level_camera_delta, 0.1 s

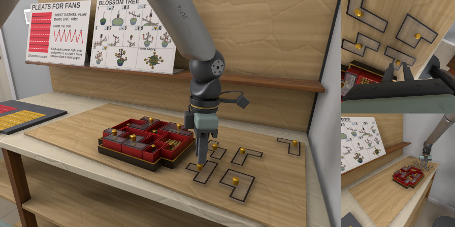R 80 285 496, 0 100 0, 3 0 -100, 24. Base. Camera 346, 0 33 94, 100 -1 0

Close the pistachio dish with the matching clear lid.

R500502500 B500500500
